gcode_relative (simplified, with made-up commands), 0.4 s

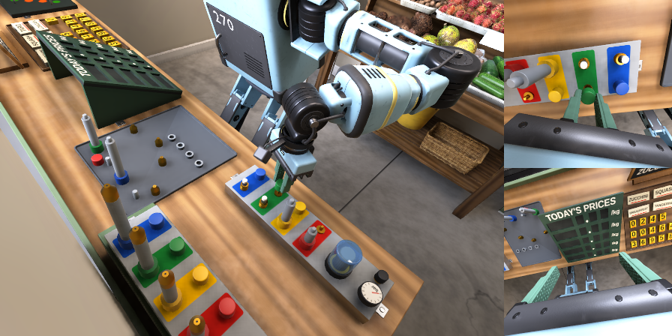R 438 -193 374, 0 0 -100, 0 -100 0, 110. L 352 461 73, 0 0 -100, -34 -94 0, 25. Base. Camera 739 676 575, -53 -43 -73, -72 68 12

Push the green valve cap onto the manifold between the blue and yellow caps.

T2 G91 G1 X-0.2 Y0.2 Z-10.0 A0.0 B0.0 C0.0 S15.6
